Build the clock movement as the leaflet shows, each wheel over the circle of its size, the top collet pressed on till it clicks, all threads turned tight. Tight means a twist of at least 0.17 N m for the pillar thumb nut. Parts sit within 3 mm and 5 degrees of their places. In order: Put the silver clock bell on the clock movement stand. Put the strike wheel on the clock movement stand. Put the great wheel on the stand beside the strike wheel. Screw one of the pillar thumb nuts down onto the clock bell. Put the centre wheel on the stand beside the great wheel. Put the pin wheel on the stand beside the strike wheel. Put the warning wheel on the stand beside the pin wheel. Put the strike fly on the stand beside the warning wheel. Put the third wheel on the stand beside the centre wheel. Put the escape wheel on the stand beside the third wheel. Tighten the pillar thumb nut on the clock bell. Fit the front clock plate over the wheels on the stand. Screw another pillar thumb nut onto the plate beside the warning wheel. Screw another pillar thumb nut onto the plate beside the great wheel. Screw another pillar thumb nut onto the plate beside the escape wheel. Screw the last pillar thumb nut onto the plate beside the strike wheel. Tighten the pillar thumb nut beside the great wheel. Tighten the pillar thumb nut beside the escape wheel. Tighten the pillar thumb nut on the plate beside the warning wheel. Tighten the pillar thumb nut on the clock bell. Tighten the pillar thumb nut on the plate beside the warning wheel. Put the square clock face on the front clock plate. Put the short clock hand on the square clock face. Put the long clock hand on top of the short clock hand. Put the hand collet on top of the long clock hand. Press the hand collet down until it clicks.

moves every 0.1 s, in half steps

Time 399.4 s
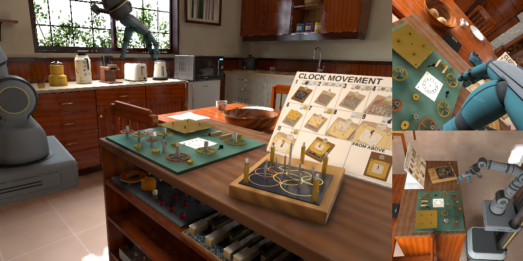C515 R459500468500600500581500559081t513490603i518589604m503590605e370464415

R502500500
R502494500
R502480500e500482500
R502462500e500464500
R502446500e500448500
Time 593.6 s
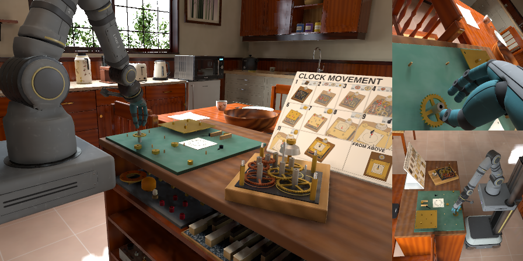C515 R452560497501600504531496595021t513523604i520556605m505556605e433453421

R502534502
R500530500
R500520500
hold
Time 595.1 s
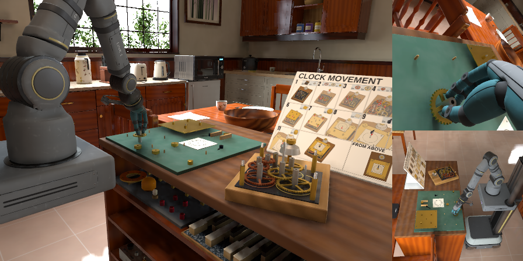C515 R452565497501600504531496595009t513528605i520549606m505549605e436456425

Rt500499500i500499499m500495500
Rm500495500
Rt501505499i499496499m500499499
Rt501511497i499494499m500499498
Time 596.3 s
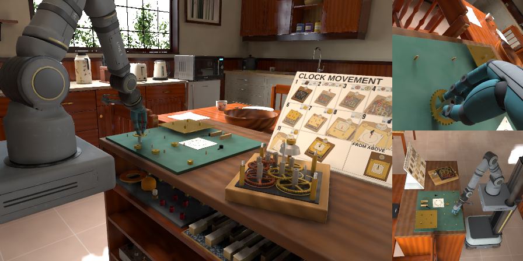C515 R452564497501600504531496595005t512529605i520547606m506547605e436456425

R516420490500506500500i499494498
R532396474500510500500
R563402450500520500500t502509497
R595424426500530500500m499496498
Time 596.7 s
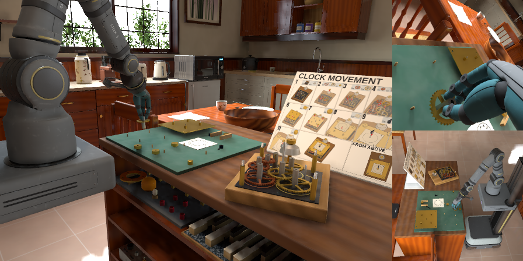C515 R457550493502600504537495593005t512530605i521546606m506547605e429450415

R618452407500538500500i498494498
R631470399500540500500t502509497
R636478394500542500500
R636484392500542500500
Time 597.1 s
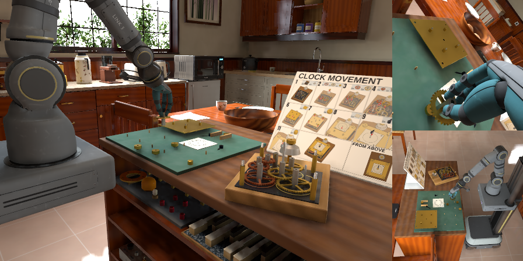C515 R477544478502600504557496582004t512530604i521547606m505546605e427448406

R636484392500542500500
R634486391500542500500
R636484392500542500500
R636486392500542500500
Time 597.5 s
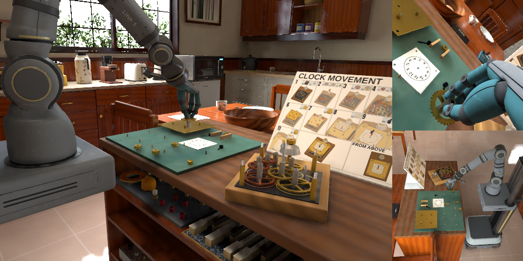C515 R498542461503600503574496567004t512530604i521547606m505546605e429448404

R636484394498542500500
R634484393498542500500
R634484393498542500500
R634484393500544498500
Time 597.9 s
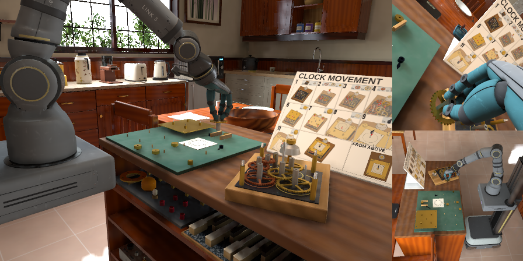C515 R520539444503600502587496549004t512530604i521547606m505546605e435450404

R636484394500544498500
R634484395498542498500
R634484395498542500500
R634484395498542500500
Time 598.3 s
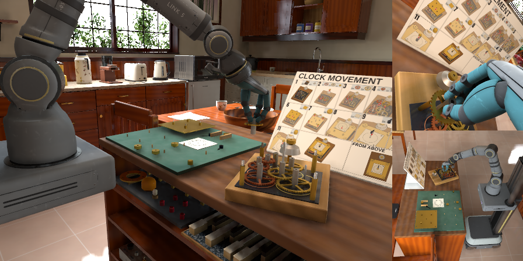C515 R541537428503600501596497527004t512530604i521547606m505546605e445453405

R636484396500542498500e580546507
R631492399500542498500e584554506
R615520411498536498500i498493497m500497499
R593552428498530498500
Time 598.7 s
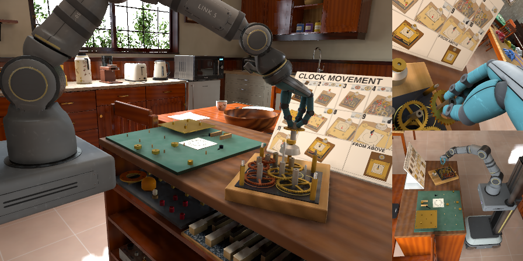C515 R561537412503600500600497506004t512530604i521546606m505546605e458461406

R561570454498520498500
R533570478
R511550493
hold
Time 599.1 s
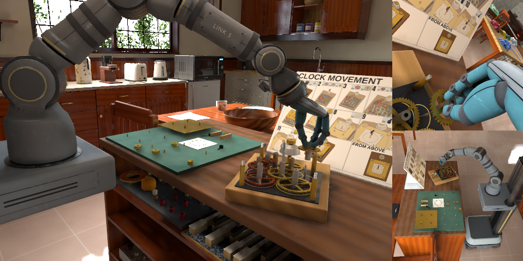C515 R567546408504600500600496499004t512530604i521546606m505546605e467469407

R500510500
hold
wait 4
R498498502
hold
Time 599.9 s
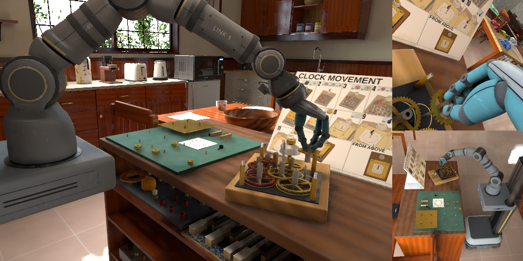C515 R567548408505600500600495499004t512530604i521546606m505546605e467469407

hold
hold
hold
R500502500502500500500
R498508500505500497500
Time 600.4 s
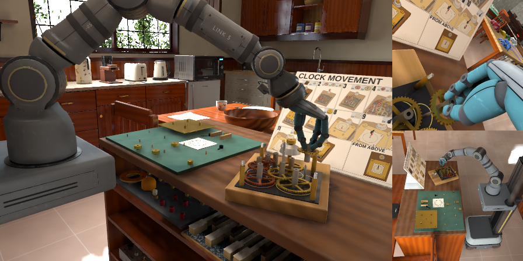C515 R566548408505600500600495499004t512530604i521546606m505546605e467469407

R498512500505500495500
R496514499505500493500
R498514500
R498514500
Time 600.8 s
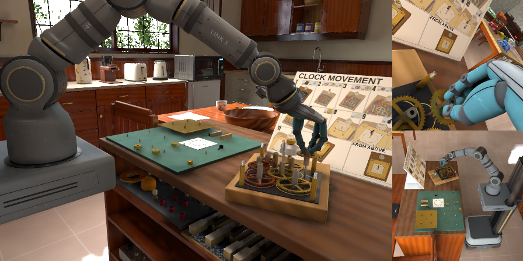C515 R566550408508600503600492499004t512530604i521546606m505546605e467469405

R500514500
R500516500
R500516500
R500516500
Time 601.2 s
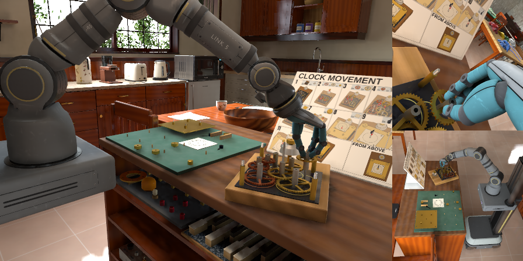C515 R566553408508600503600492499004t512530604i521546606m505546605e468470405

R500514500
R500514500
R500514500
R500516500
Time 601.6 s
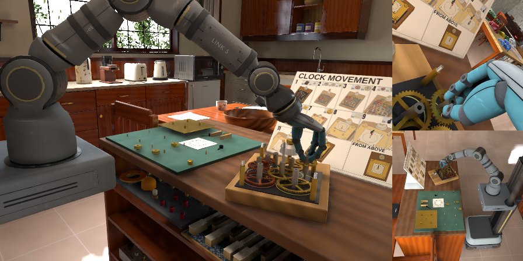C515 R566555408508600503600492499004t512530604i521546606m505546605e469470404

R500516502
R500516502
R500514502
R500514500
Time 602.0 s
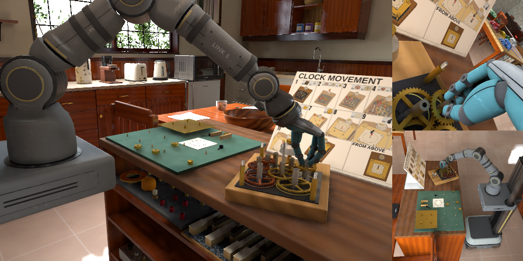C515 R566558408508600503600492499004t512530604i521546606m505546605e469472404

R500514500
hold
R500506500
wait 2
Rt502505499i499496499m500498499
